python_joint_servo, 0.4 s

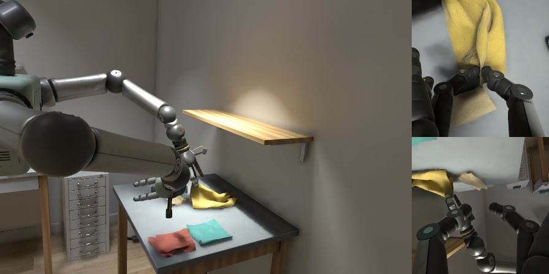R joints 106 71 -123 115 -23 26 -24, 512 -172 160, 19 80 -57, -97 23 1, 24, tips 0 -22 145, 23 101 131, 0 20 147, -23 103 129. L joints 105 14 -125 78 -41 5 -136, 704 34 93, 36 -22 -91, -43 -90 5, 0, tips 0 9 146, 23 -86 142, 0 -7 148, -23 -78 145. Torso joints 702. Base. Camera 227 -1034 560, 42 88 -22, 91 -41 7
right.servo_j([1.844, 1.240, -2.150, 2.005, -0.393, 0.454, -0.415])
right.gripper.move(0.024)
right.move_thumb(0.000, -0.022, 0.145)
right.move_index(0.023, 0.101, 0.131)
right.move_middle(0.000, 0.020, 0.147)
right.move_ring(-0.023, 0.103, 0.129)
left.servo_j([1.825, 0.243, -2.174, 1.361, -0.720, 0.087, -2.368])
left.gripper.move(0.000)
left.move_thumb(0.000, 0.009, 0.146)
left.move_index(0.023, -0.086, 0.142)
left.move_middle(0.000, -0.007, 0.148)
left.move_ring(-0.023, -0.078, 0.145)
torso.move(0.702)
base.move(0.000, 0.000, 0.000)

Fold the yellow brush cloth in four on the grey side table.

right.move_index(0.023, 0.103, 0.128)
right.move_middle(0.000, 0.020, 0.146)
left.servo_j([1.861, 0.250, -2.072, 1.411, -0.867, 0.126, -2.096])
left.move_thumb(0.000, -0.018, 0.129)
left.move_middle(0.000, 0.034, 0.118)
base.move(0.000, 0.000, 0.001)
